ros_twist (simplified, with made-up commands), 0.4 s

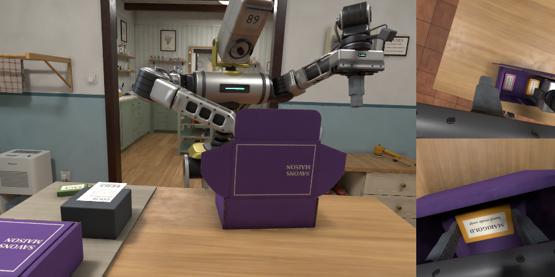R 471 -73 26, 0 0 -100, -99 11 0, 80. L 546 178 313, 25 -3 -97, -12 -99 0, 0. Base. Camera 1132 -299 355, -96 19 -21, 19 98 3

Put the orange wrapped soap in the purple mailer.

right_twist: {linear: {x: -0.001, y: 0.000, z: -0.013}, angular: {x: 0.00, y: 0.00, z: 0.00}}
right_gripper: {position: 0.075}
left_twist: {linear: {x: 0.000, y: 0.000, z: 0.000}, angular: {x: 0.00, y: 0.00, z: 0.00}}
left_gripper: {position: 0.001}
cmd_vel: {linear: {x: 0.000, y: 0.000}, angular: {z: 0.000}}
